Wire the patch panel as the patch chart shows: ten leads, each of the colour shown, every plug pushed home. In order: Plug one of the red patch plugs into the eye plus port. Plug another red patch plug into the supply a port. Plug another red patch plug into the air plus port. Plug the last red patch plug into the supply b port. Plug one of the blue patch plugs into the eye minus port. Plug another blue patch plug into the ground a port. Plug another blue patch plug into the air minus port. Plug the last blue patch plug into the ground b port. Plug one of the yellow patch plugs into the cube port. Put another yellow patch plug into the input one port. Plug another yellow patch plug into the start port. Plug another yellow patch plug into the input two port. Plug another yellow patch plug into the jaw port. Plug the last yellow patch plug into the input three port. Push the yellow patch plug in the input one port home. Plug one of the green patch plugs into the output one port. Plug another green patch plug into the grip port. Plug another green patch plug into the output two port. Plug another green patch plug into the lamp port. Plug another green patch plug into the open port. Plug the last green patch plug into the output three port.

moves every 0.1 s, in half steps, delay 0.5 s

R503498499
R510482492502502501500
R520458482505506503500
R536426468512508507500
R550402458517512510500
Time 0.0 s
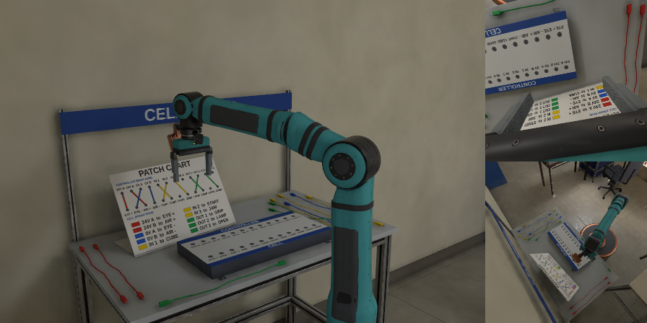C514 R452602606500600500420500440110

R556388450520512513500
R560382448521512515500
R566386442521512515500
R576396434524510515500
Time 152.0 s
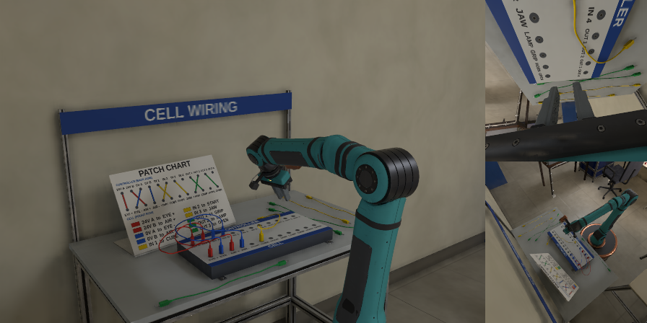C514 R530631649535588533431500573023

hold
hold
hold
hold
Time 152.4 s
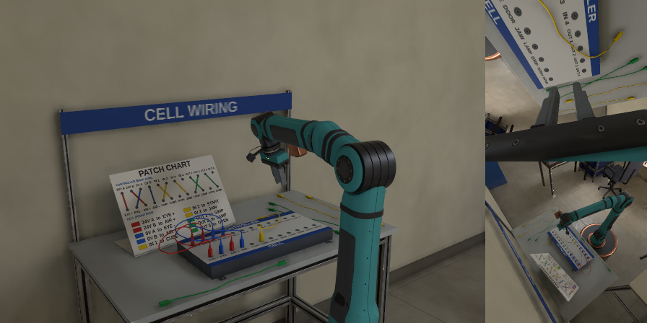C514 R527619655523596514449500586023

R497492512502484501504
R494488529502464501500
R491482546502444501500
R487480555502432501500
R487480560504424500500
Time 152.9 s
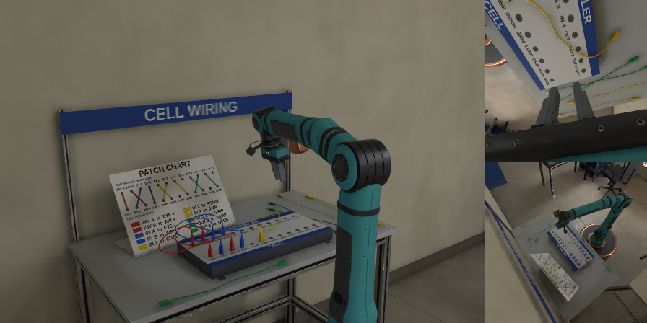C514 R527619656522597512450500587023

R486482562504420500500
R485486563507420500500
R485490563507420500500
R483494562510420499500
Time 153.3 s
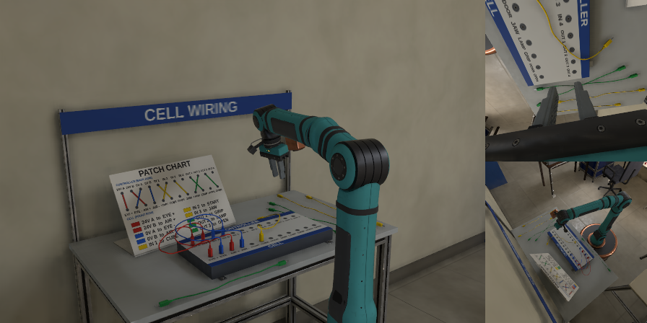C514 R525616663517597519425500566027

R483498562510420499500
R481506561510420499500
R481512561509420501500
R483524555509420501500
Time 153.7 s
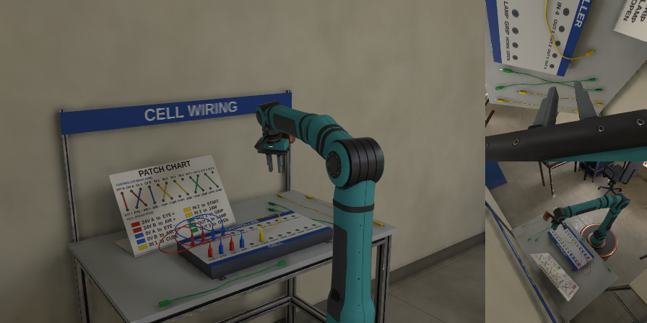C514 R523614673507596526405499531027

R482536548508420502500
R484548537508420502500
R486556527507420504500
R487562520506420506500
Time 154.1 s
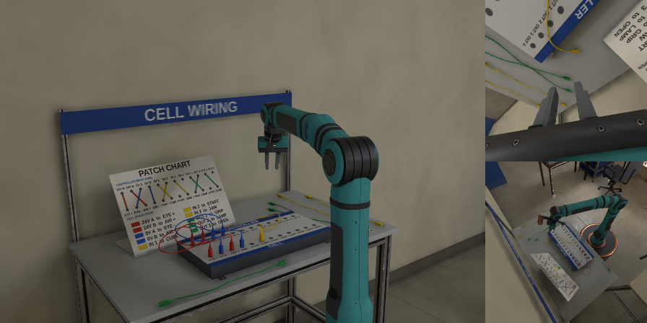C514 R519615684494595531401499484027

R489564514506420506500
R489566510505420508500
R489570507504420509500
R490570505504420512500
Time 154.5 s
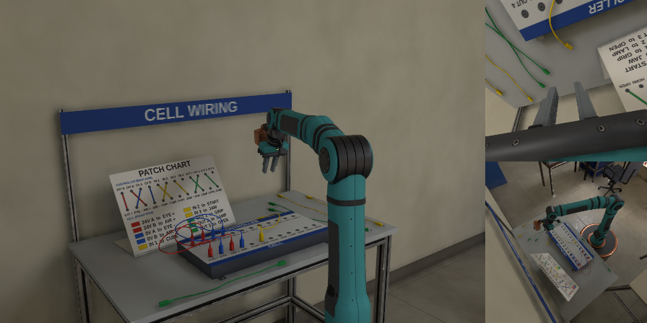C514 R516624692477593527423500436027

R492574505504420517500
R492576505503422518500
R493578503504424521500
R493574503502436523500
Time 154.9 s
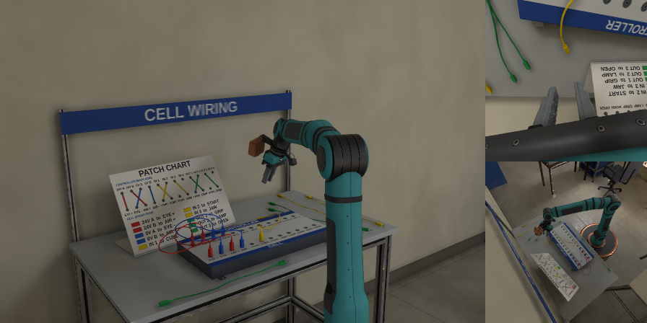C514 R514636694463591515460499408027

R493566503501450522500
R496544502499468516500
hold
hold
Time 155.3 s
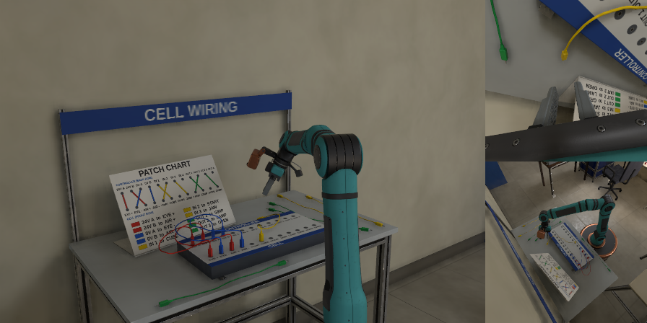C514 R513647695452587499499499400027

hold
hold
hold
hold
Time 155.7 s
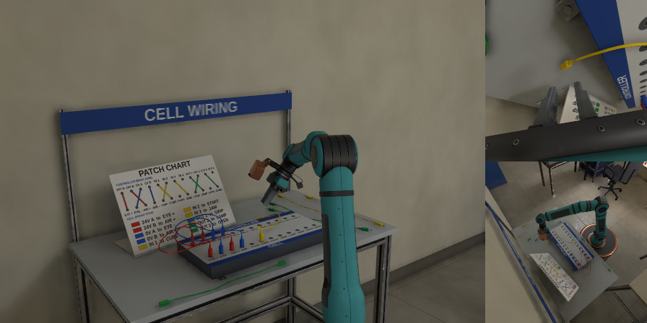C514 R512657696444582488523501403027

hold
R498496496
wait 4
R497502493500514500496
R495506492500530500500
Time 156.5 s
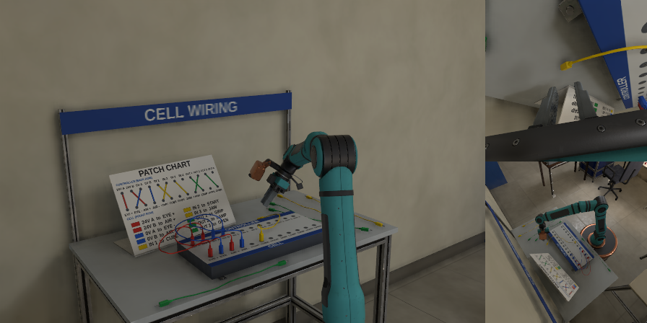C514 R512657695444582487523500403027

R493510489499548502500
R492514486501558503500
R492516486502566504500
R491518488501570506500
R493520489503572507500
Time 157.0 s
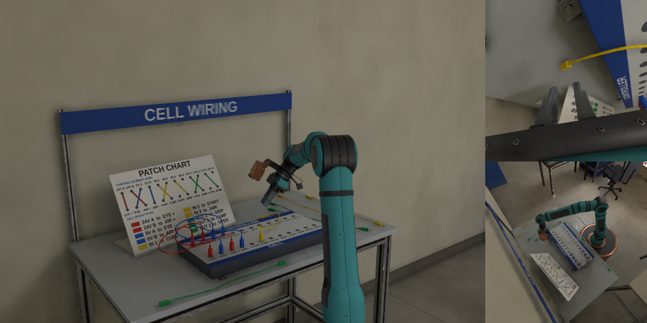C514 R512657695444582489519500402023

R495524492503570507500
R496528495504564505500
R495536497504554505500
R496540500505536503500
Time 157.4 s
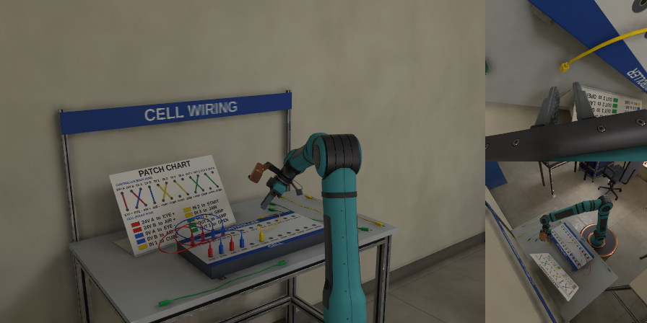C514 R511660693442581508486500401023

R496538500
R497526501
hold
R499502497500500500500
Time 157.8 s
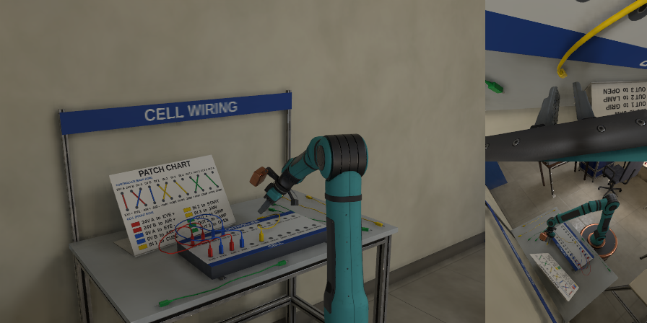C514 R509664693447579531449499414023

R499498497
hold
hold
R499498497500500500477
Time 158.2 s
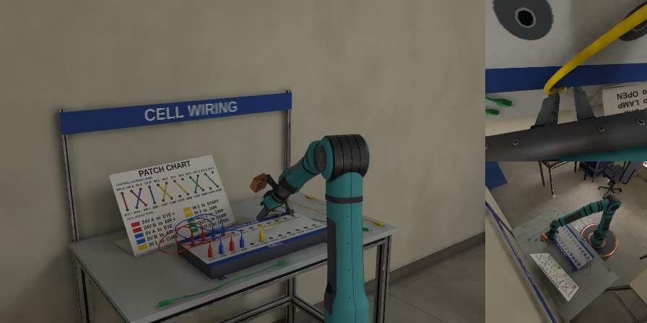C514 R509671693450578538439500420023

hold
hold
hold
hold
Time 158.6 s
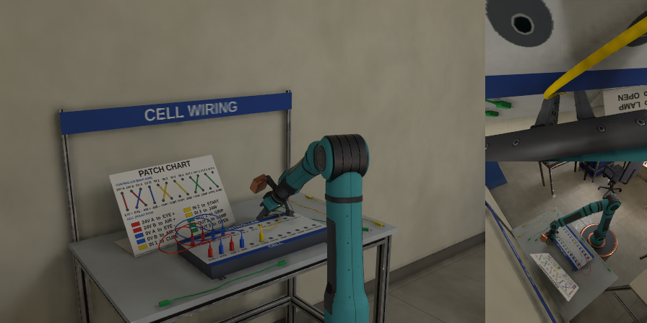C514 R509671693450578538439500420023

hold
hold
hold
hold
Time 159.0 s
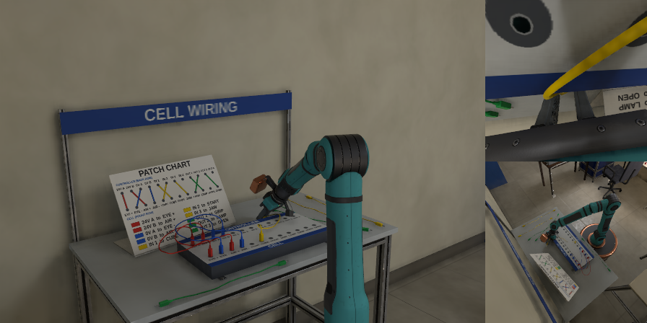C514 R509671693450578538439500420019

hold
R499478494498498496500
R499456490492498490500
R495424481486502484500
R493402472478508479500
R489386460470520477500
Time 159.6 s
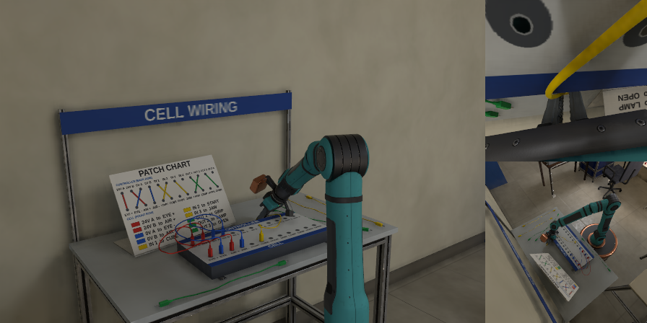C514 R509671693450578538439500420011

R486378449465532474500
R485376441460546473500
R483378436462556474500
R482386437461564479500
